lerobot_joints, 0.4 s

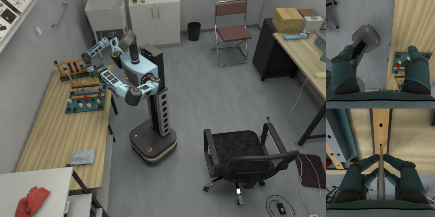R joints 73 122 -93 115 -86 75 -63, 218 -540 886, -7 5 -100, -58 -81 0, 3, tips 18 -8 131, 19 12 131, -19 6 130, -19 -6 130. L joints 114 27 -82 109 -63 99 50, 349 36 1126, 0 0 -100, 81 -59 0, 112, tips 19 66 131, 19 -66 131, -19 -66 131, -19 66 131. Torso joints 686. Base. Camera 784 1250 2262, -41 -54 -74, -76 65 -5
{"right_j1.pos": 72.7, "right_j2.pos": 122.5, "right_j3.pos": -92.8, "right_j4.pos": 115.0, "right_j5.pos": -86.5, "right_j6.pos": 74.6, "right_j7.pos": -63.0, "right_grip.pos": 3, "right_thumb_x.pos": 18.4, "right_thumb_y.pos": -8.0, "right_thumb_z.pos": 130.6, "right_index_x.pos": 18.6, "right_index_y.pos": 11.6, "right_index_z.pos": 130.9, "right_middle_x.pos": -18.6, "right_middle_y.pos": 6.0, "right_middle_z.pos": 130.0, "right_ring_x.pos": -18.6, "right_ring_y.pos": -6.1, "right_ring_z.pos": 129.8, "left_j1.pos": 114.3, "left_j2.pos": 26.7, "left_j3.pos": -82.2, "left_j4.pos": 109.3, "left_j5.pos": -63.0, "left_j6.pos": 99.5, "left_j7.pos": 50.3, "left_grip.pos": 100, "left_thumb_x.pos": 18.5, "left_thumb_y.pos": 66.1, "left_thumb_z.pos": 131.0, "left_index_x.pos": 18.6, "left_index_y.pos": -66.1, "left_index_z.pos": 131.0, "left_middle_x.pos": -18.6, "left_middle_y.pos": -66.1, "left_middle_z.pos": 131.0, "left_ring_x.pos": -18.6, "left_ring_y.pos": 66.1, "left_ring_z.pos": 131.0, "t1.pos": 685.7, "forward.pos": 0.0, "left.pos": 0.0, "turn_left.pos": 0.0}

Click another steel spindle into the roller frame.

{"right_j1.pos": 72.2, "right_j2.pos": 121.8, "right_j3.pos": -94.2, "right_j4.pos": 115.0, "right_j5.pos": -87.1, "right_j6.pos": 72.8, "right_j7.pos": -62.5, "right_grip.pos": 0, "right_thumb_x.pos": 18.4, "right_thumb_y.pos": -1.9, "right_thumb_z.pos": 127.9, "right_index_x.pos": 18.6, "right_index_y.pos": 2.0, "right_index_z.pos": 127.1, "right_middle_x.pos": -18.6, "right_middle_y.pos": -1.0, "right_middle_z.pos": 126.8, "right_ring_x.pos": -18.6, "right_ring_y.pos": 0.9, "right_ring_z.pos": 126.9, "left_j1.pos": 114.3, "left_j2.pos": 26.8, "left_j3.pos": -82.2, "left_j4.pos": 109.3, "left_j5.pos": -63.0, "left_j6.pos": 99.5, "left_j7.pos": 50.3, "left_grip.pos": 100, "left_thumb_x.pos": 18.5, "left_thumb_y.pos": 66.1, "left_thumb_z.pos": 131.0, "left_index_x.pos": 18.6, "left_index_y.pos": -66.1, "left_index_z.pos": 131.0, "left_middle_x.pos": -18.6, "left_middle_y.pos": -66.1, "left_middle_z.pos": 131.0, "left_ring_x.pos": -18.6, "left_ring_y.pos": 66.1, "left_ring_z.pos": 131.0, "t1.pos": 685.8, "forward.pos": 0.0, "left.pos": 0.0, "turn_left.pos": 0.0}
